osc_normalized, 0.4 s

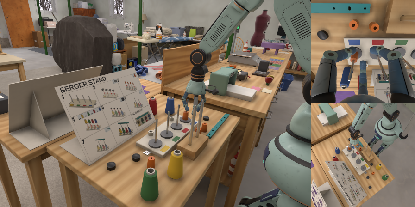R 408 30 107, 0 0 -100, 44 90 0, 38, tips 0 -27 146, 23 13 147, -23 13 146. Camera 38 811 505, 55 -73 -41, -78 -62 5

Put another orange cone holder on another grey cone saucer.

[-0.310, -0.157, -0.128, 0.010, -0.012, -0.001, 0.46, 0.000, 0.000, 0.000, 0.000, 0.000, 0.000, 0.000, 0.000, 0.000]
